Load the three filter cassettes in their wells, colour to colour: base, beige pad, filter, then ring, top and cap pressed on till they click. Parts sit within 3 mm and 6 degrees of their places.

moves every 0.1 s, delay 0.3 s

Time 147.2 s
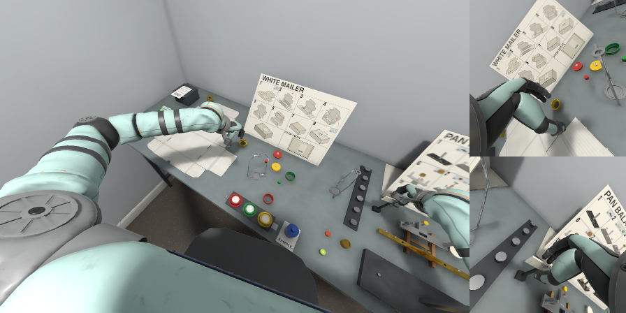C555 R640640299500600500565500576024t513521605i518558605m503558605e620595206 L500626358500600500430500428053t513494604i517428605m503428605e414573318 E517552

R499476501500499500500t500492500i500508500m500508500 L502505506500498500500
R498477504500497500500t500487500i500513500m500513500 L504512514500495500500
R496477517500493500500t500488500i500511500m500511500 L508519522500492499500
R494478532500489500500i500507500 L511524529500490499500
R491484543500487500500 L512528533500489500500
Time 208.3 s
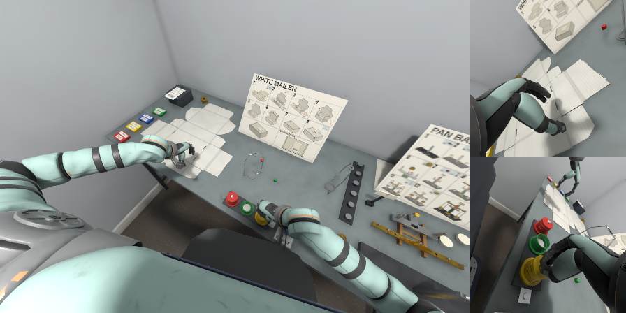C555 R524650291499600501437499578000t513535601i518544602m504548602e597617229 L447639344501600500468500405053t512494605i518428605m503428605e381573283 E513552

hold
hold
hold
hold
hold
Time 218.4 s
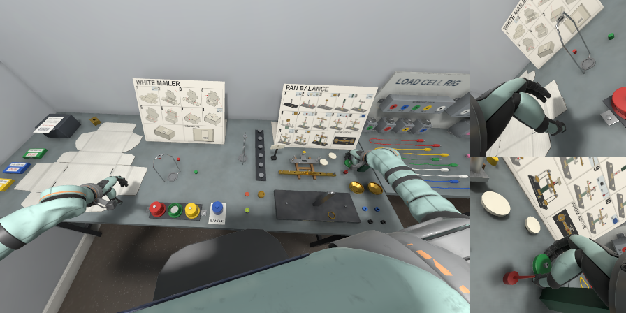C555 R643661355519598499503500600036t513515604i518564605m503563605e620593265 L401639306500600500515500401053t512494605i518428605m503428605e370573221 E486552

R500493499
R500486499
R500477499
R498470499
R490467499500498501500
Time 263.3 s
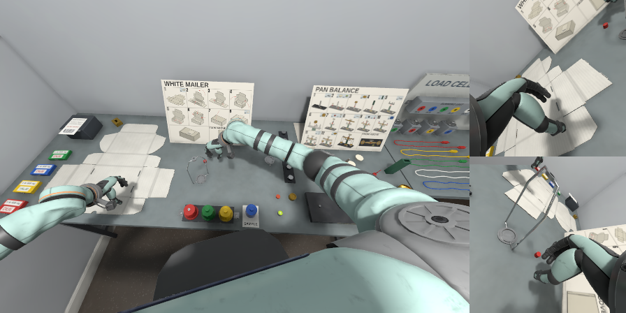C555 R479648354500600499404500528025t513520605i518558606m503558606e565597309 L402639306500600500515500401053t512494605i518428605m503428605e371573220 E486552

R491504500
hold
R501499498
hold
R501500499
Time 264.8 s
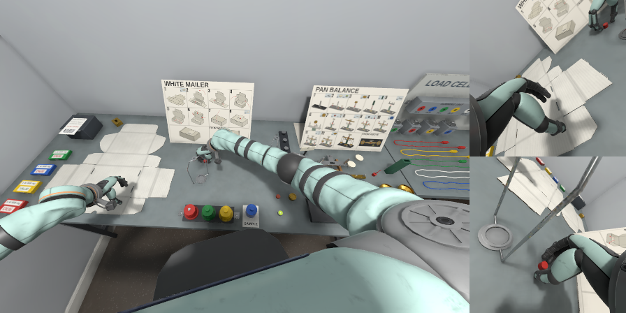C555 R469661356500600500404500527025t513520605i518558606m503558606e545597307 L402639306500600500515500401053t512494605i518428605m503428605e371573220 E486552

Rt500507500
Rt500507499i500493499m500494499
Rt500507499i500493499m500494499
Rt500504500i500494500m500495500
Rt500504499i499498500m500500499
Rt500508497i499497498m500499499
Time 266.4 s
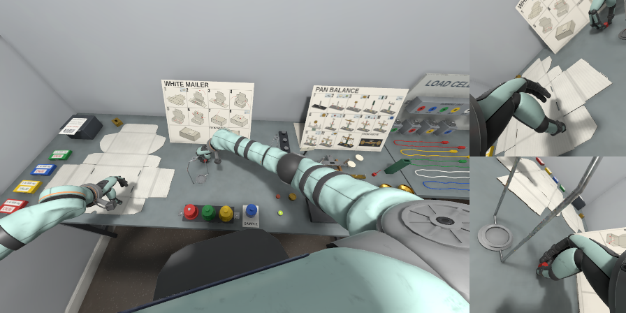C555 R468661356500600500404500527008t513528605i518548606m504550606e545597307 L402639306500600500515500401053t512494605i518428605m503428605e371573220 E486552

R523457493500501500500t501509497m500496498
R527456490i500495498
R528456486
R526458481499501500500
R521463472
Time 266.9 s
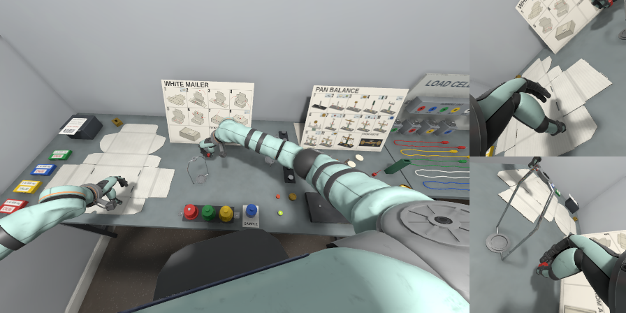C555 R476645355500600500404500528007t513529605i518548606m503550606e560595310 L402639306500600500515500401053t512494605i518428605m503428605e371573220 E486552

R515469464
R505480456
R495492451e503509493
R486504452499499500500
R480513455
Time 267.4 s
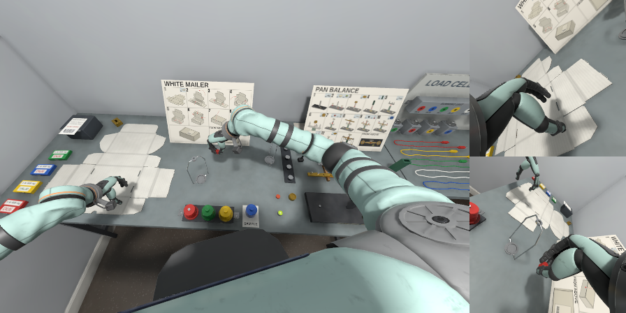C555 R487624342500600501404500529007t513529605i518548605m503550606e578590311 L402639306500600500515500401053t512494605i518428605m503428605e371573220 E486552

R476519458
R475521460500499500500
R474522462
R473523464500499501500
R475521467
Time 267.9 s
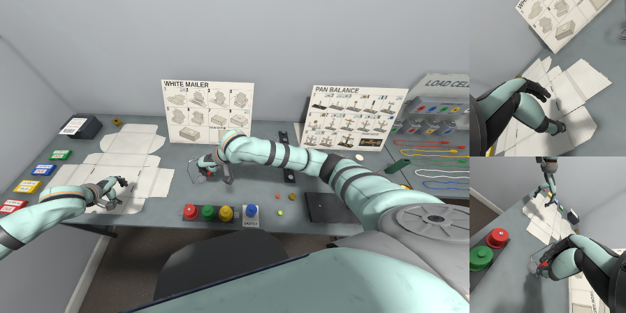C555 R479628317500600500404500528007t513529605i518548605m503550606e573598306 L402639306500600500515500401053t512494605i518428605m503428605e371573220 E486552

R479518472
R484514479
R490509486
R496504492
R500500497500499500500
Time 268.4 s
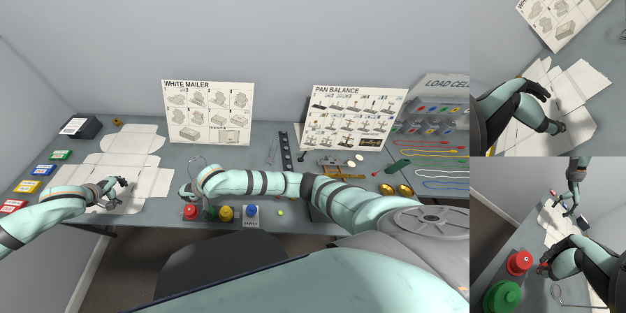C555 R465640299500600500404500527007t513529605i518548605m503550606e560609298 L402639306500600500515500401053t512494605i518428605m503428605e371573220 E486552

hold
R501499500
hold
R501502498
R501506497
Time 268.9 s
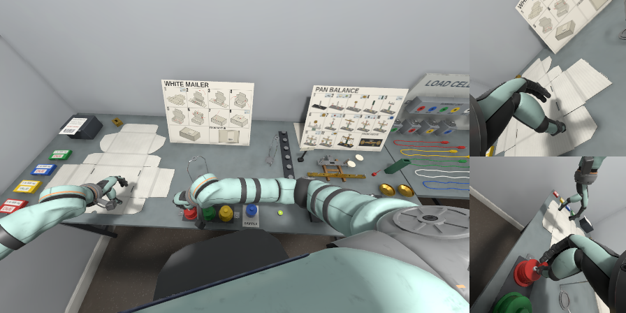C555 R462643295500600500404500526007t513529605i518548605m503550606e557611295 L402639306500600500515500401053t512494605i518428605m503428605e371573220 E486552

R501506498
R501505499
R501505500
R501504500
R501503499
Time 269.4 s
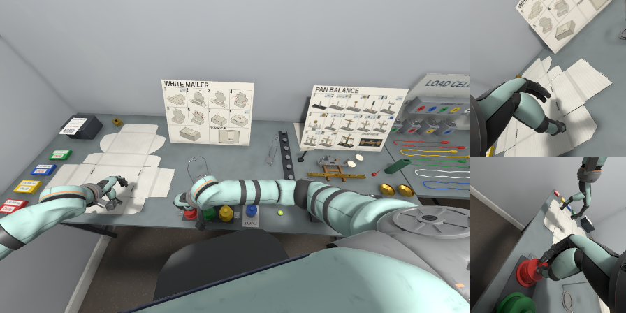C555 R462646295500600500404500526007t513529605i518548605m503550606e557611294 L402639306500600500515500401053t512494605i518428605m503428605e371573220 E486552

R501502499
R501501499
hold
hold
hold
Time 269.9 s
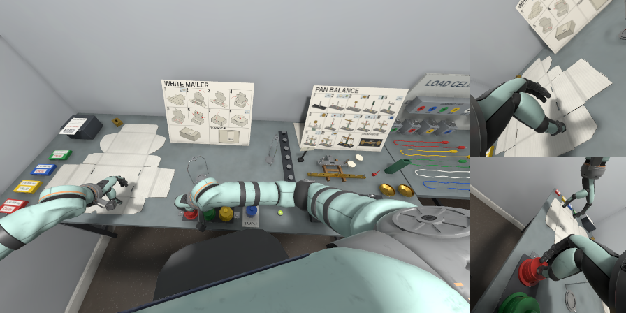C555 R462649295500600500404500526007t513529605i518548605m503550605e558612294 L402639306500600500515500401053t512494605i518428605m503428605e371573220 E486552

Rt500504499i500498499m500498499
Rt500501500i500499500m500499500
Rt500499500i500501500m500501500
Rt500498500i500502500m500502500
Rt500498500i500502500m500503500
Rt500497500i500503500m500503500
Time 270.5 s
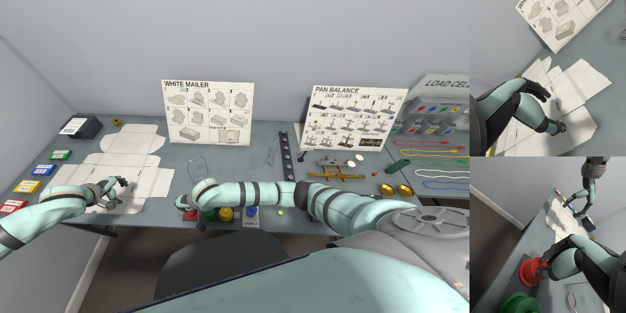C555 R462649295500600500404500526009t513528605i518548606m503550606e558612294 L402639306500600500515500401053t512494605i518428605m503428605e371573220 E486552

Rt500495500i500506500m500505500
Rt500497500m501503500
Ri499504500
hold
hold
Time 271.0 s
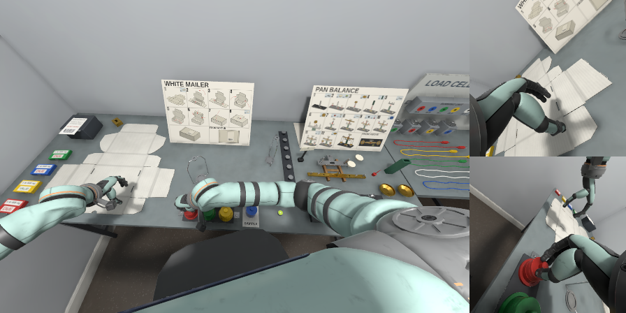C555 R462649295500600500404500526018t513524605i518553605m503555606e558612293 L402639306500600500515500401053t512494605i518428605m503428605e371573220 E486552

hold
R501496499
R501490499
R499488501
R495491503
R492495505
R491498506
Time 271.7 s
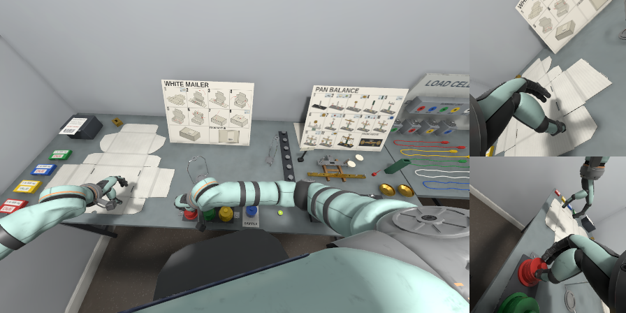C555 R462647294500600500404500526020t513523605i517556605m504556606e557612294 L402639306500600500515500401053t512494605i518428605m503428605e371573220 E486552

R493501504
R497503501
R500503500
R501504499t500500499
R501506499
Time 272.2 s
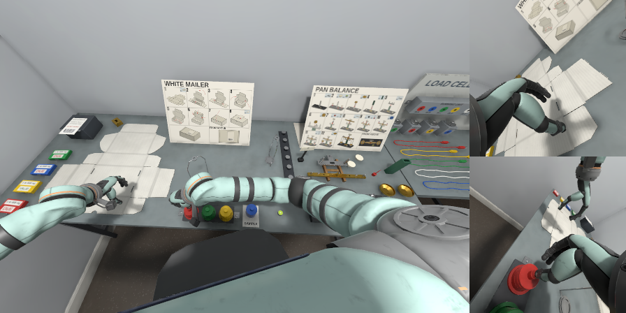C555 R457646297500600500403500526020t513523605i517556605m504556606e553610296 L402639306500600500515500401053t512494605i518428605m503428605e371573220 E486552

R502508500
R502510500
R501511500
R501511500
Rt501500501
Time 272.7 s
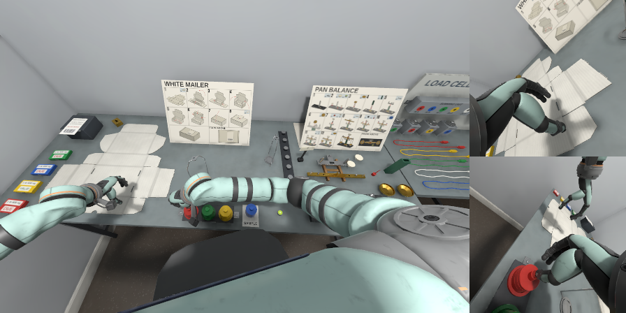C555 R457647298500600500403500526020t513523604i517556605m504556606e552610296 L402639306500600500515500401053t512494605i518428605m503428605e371573221 E486552

hold
Rt501500502
hold
R502507500
R502501500
R501493501
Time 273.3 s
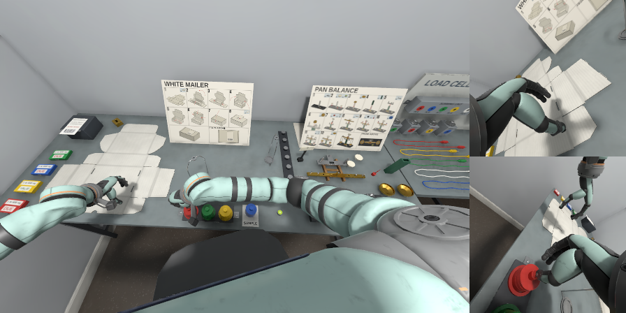C555 R456647298501600500403501526020t512523604i517556605m504556606e552610296 L401639306500600500515500401053t512494605i518428605m503428605e371573221 E486552

R501485500t502499501
R502474499t501499500
R502465498t500500499
R501461498
R501462500
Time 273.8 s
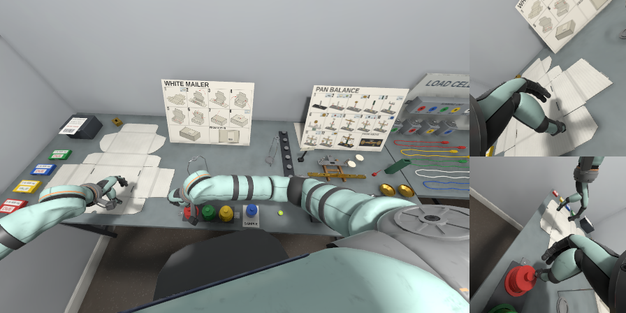C555 R457642297501600500404501526020t513523605i517556605m504556606e553610296 L402639306501600500515500401053t512494605i518428605m503428605e371573220 E486552

R501468500
R501476499
R501484499
hold
R501497499
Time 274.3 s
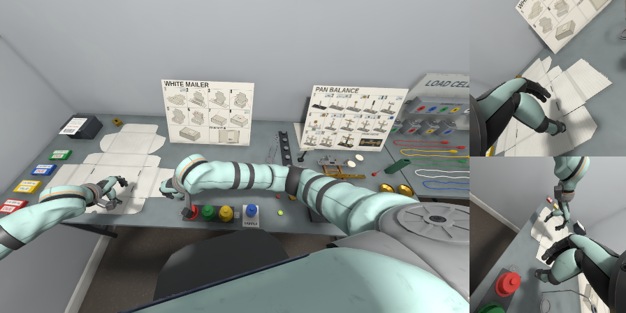C555 R457624297500600500404500526020t513523604i517556605m504556606e549604302 L402639306500600500515500401053t512494605i518428605m503428605e371573220 E486552

hold
hold
hold
hold
hold
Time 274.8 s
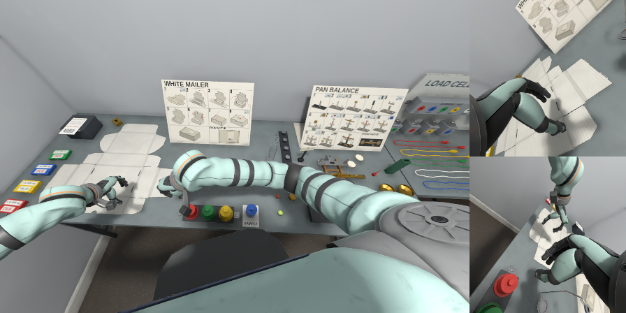C555 R457621297500600500404500526020t513523604i517556605m504556606e548603303 L402639306500600500515500401053t512494605i518428605m503428605e371573220 E486552

hold
hold
hold
hold
hold
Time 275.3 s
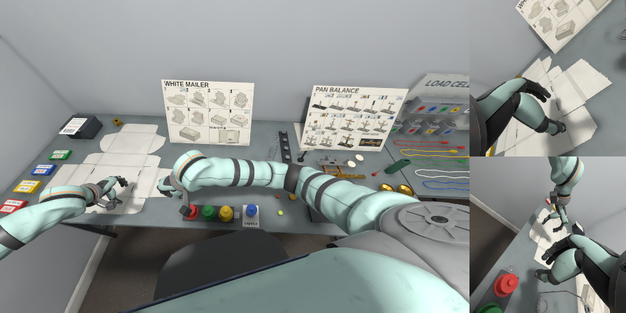C555 R457621297500600500404500526020t513523604i517556605m504556606e548603303 L402639306500600500515500401053t512494605i518428605m503428605e371573220 E486552

done
